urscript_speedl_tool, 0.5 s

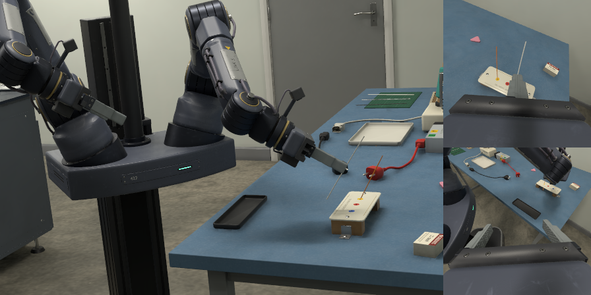R -254 274 1505, 75 59 29, 40 -6 -91, 110. L 203 401 1428, 84 54 -10, -5 -11 -99, 0. Camera 1373, -2 23 97, 100 9 0

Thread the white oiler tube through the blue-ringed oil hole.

speedl(in_tool([0.000, 0.000, 0.000, 0.00, 0.00, 0.00]), a=5) # right
rq_move(0) # right
speedl(in_tool([0.013, 0.045, 0.030, -0.41, 0.48, 0.38]), a=5) # left
rq_move(253) # left
